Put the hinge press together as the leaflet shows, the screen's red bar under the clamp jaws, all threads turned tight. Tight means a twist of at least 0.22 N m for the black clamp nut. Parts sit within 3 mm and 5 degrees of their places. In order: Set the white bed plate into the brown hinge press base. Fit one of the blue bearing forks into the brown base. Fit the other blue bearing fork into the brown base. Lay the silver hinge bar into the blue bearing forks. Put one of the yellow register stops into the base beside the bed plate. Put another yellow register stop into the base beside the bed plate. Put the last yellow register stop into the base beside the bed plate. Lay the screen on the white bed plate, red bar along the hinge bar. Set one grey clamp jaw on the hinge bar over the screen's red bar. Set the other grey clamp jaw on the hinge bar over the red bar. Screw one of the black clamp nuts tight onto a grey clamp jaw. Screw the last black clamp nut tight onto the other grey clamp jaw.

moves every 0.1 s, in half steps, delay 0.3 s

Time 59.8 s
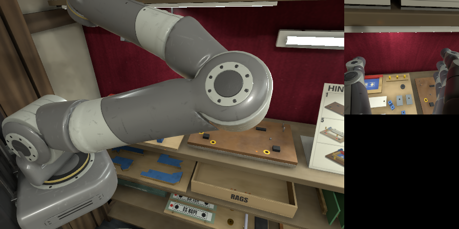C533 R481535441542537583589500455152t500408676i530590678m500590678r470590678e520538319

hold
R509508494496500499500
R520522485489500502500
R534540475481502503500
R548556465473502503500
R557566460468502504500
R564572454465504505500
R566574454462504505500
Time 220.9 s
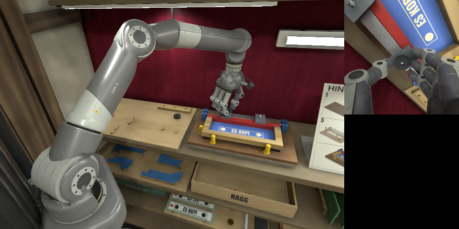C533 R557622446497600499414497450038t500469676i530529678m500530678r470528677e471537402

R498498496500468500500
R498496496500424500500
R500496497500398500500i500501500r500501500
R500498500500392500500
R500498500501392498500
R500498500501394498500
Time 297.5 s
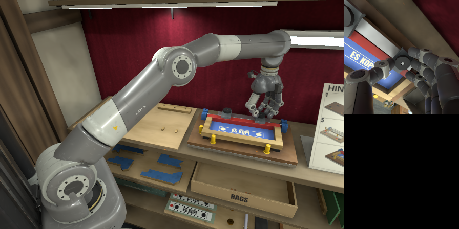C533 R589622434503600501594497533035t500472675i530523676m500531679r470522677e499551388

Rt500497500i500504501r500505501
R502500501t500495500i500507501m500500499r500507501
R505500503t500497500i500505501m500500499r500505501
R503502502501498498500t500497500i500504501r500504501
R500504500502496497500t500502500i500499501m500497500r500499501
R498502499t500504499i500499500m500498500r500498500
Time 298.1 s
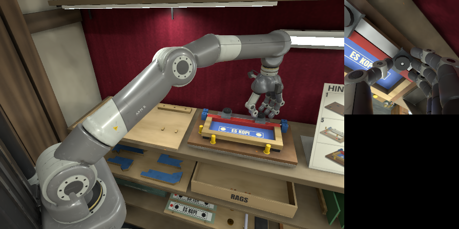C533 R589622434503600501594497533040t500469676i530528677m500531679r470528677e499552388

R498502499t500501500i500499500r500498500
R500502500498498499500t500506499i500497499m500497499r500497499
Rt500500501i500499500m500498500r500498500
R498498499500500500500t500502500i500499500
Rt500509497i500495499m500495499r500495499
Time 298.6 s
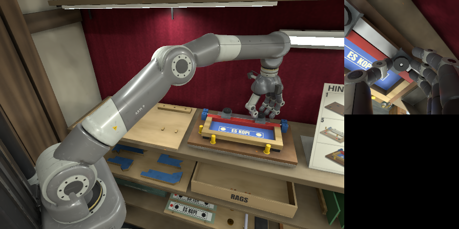C533 R589623434504600502594495535038t500469675i530530678m500530678r470529678e498550388

Rt500520493i500489497m500490497r500489497
Rt500521493i500489497m500489497r500489497
R500498500t500520493i500492498m500488497r500492498
R497498498t500519493i500495499m500485496r500495499e491494506
R497498498t500520493i500495499m500481495r500495499
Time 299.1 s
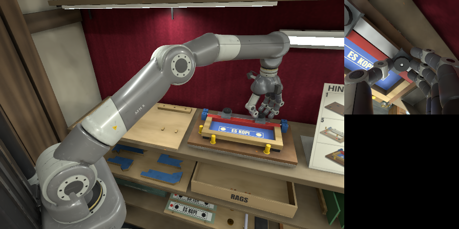C533 R589623434504600502593495535032t500472675i530524677m500527678r470524677e498550388

R497498498m500479495r500495499
R498498499500514500500i500496500m500478494
R498500499500530500500t500517493m500476493r500497499
R500500500500538500500t500518493i500497500m500474492r500497499
R500500500499540502500m500473492r500496499
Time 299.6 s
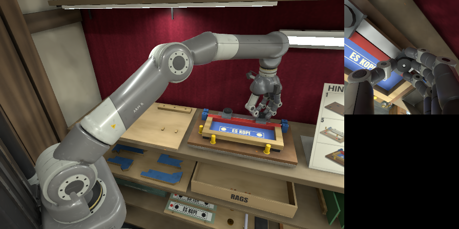C533 R588623434504600502593495535028t500479674i530514674m500531679r470513674e497549389

R500500500499542502500
R499500502500542500500
R499500502500540500500
R500500500500540500500t500518493i500499500m500472492
R500500500499540502500
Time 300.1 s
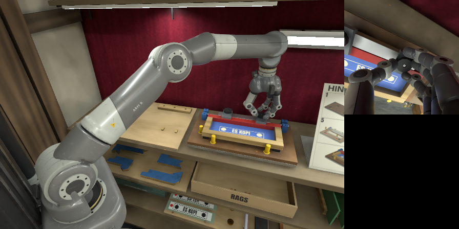C533 R588623434505600500600495497028t500480674i530511674m500531679r470511674e496550391

R500500500499542502500
R500500500500542500500i500499500m500470491
R500500500502542501500
R500502500502542501500
R500502500499540502500
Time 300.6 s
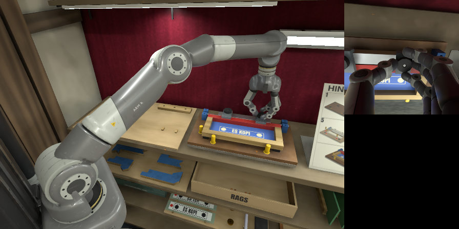C533 R589623435505600498593495463028t500480674i530510674m500531679r470511674e496553393

R498502499499528502500
hold
hold
Rt500515494m500478494
Rt500506498m500489498r500499500
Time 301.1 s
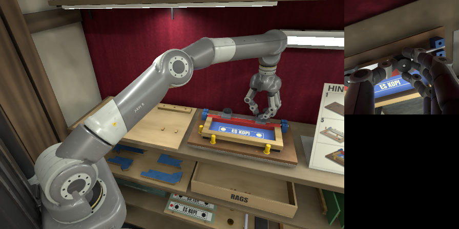C533 R589623435504600497575495434027t500481674i530509674m500531680r470511674e497556394

Rt500499500i500501500m500501500r500501500
Rt500498500i500502500m500501500r500502500
R500502497t500501500i500501500m500499500r500500499
Rt500499500i500502500m500500499r500501500
R502502497t500496499i500505500m500503499r500505500
Rt500492500i500512502m500503498r500511502
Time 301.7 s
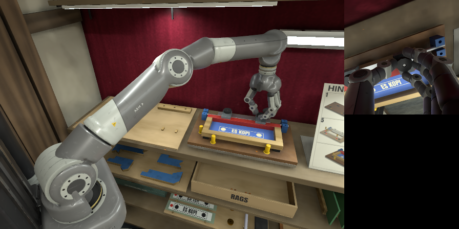C533 R589623435504600497574495433032t500479675i530510674m500533680r470513675e497556394

R501500498t500491501i500513503m500500499r500512503
Ri500511503m500496499r500510503
Ri500508502m500495499r500507502
Ri500505501m500495499r500505501
R501500498t500498501i500505501m500498500r500505501
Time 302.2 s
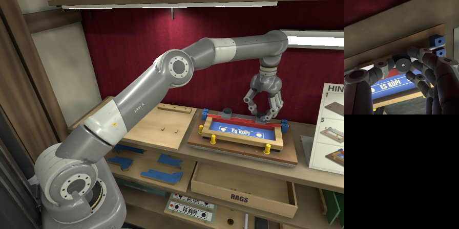C533 R589623434503600497574495433040t500471675i530522676m500535679r470523676e497556394

R502500497t500498500m500499500
R502498497t500497500i500504500m500501500r500504500
Rt500497500i500503500m500502500
R501498498
R500486497501500498500
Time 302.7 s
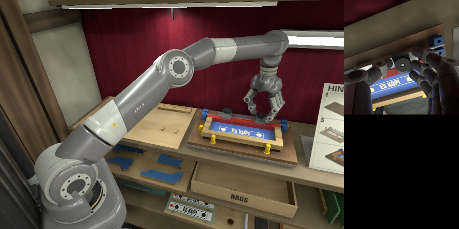C533 R589623434503600497574495433040t500468676i530529678m500531678r470530678e498556394

R497470498502500497500t500497500i500503500m500502500r500502500
R485460497505500493500t500489500i500511500m500510500r500511500
R476462493510502490500t500481500i500519500m500519500r500519500
R468462490512502486500t500475500i500525500m500525500r500525500
R460462487514500483500t500472500i500527500m500527500r500527500
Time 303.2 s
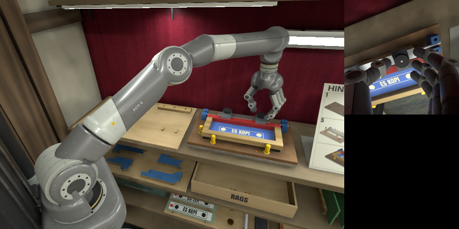C533 R589619433505600498574495433045t500465676i530533678m500533678r470533678e497554393

R454464485515500481500t500472500i500528500m500528500r500525500
R445462484517502480500t500470499i500525500m500528499r500522500e404412467
R438456481517504480500t500476501i500520501m500521500r500524500e396416457
R432450479517502480500t500484500r500517500e398420436
R428448477518502478500i500509499m500508499r500511499
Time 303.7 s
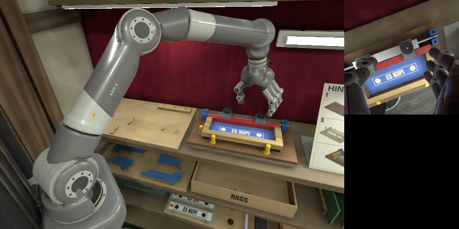C533 R579609431520597511573493432117t500430677i530570679m500570679r470569679e477529388

R433454478518502478500t500494499
R440462480515502481500t500496499i500504499
R453470487513502485500m500501500
R468478490508502489500
R479484495505500493500
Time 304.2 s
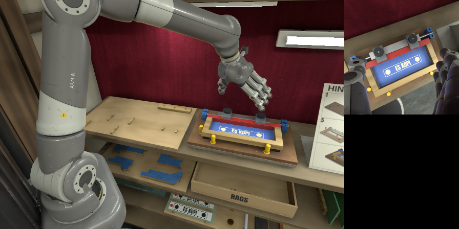C533 R560594425542586528569490428152t500407676i530590678m500590678r470590678e446506363

R491492499502500497500
hold
hold
hold
hold
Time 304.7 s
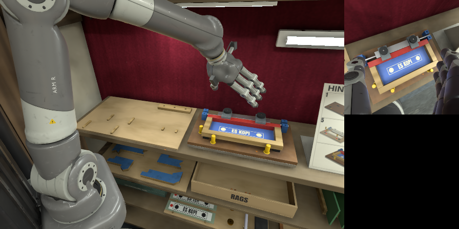C533 R555590424548582532568489427152t500408676i530591678m500590678r470590678e440503354

hold
hold
hold
hold
hold
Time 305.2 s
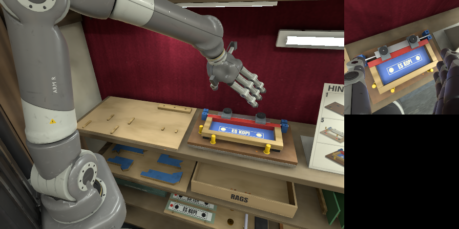C533 R555590424548582532568489427152t500407676i530591678m500590678r470590678e440503354

hold
hold
hold
hold
hold
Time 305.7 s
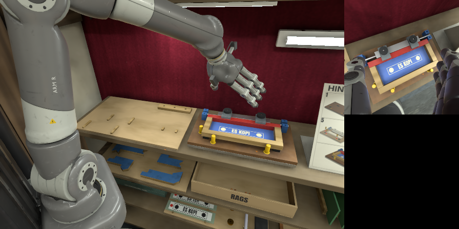C533 R555590424548582532568489427152t500407676i530591678m500590678r470590678e440503354

done
